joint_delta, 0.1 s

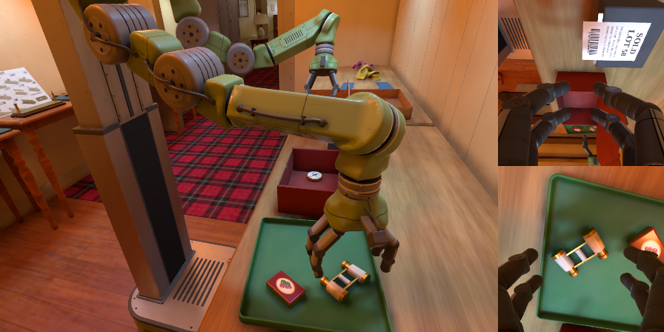R joints 13 30 21 35 147 104 -65, 607 -320 75, 0 -1 -100, -94 -33 0, 100, tips 18 -58 147, 18 58 146, -18 58 147, -18 -58 147. L joints 20 4 43 65 133 165 -83, 510 244 205, 0 -44 -90, 100 0 0, 25, tips 18 21 146, 18 -20 146, -18 -20 146, -18 20 146. Torso joints 802. Base. Camera 570 -697 466, -30 83 -47, 95 30 -8

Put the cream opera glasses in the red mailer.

R501495507488507486356501t500499500i500500500m500500500r500500500 L500500500500500500500501t500500500i500500500m500500500r500500500 B500500500
